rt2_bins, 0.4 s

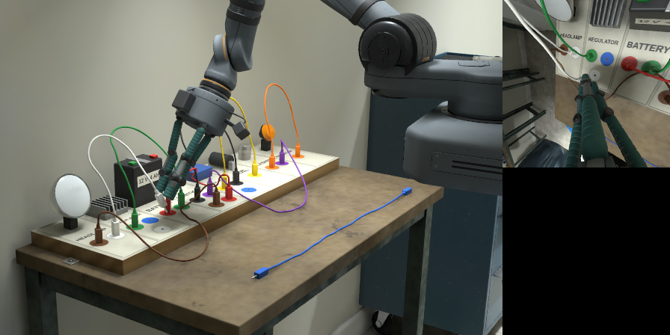R 607 153 105, 19 52 -83, 71 -66 -25, 14. Base. Camera -179 1340 585, 44 -85 -29, -89 -46 1

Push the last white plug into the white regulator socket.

0 126 125 118 155 94 116 254 128 128 128
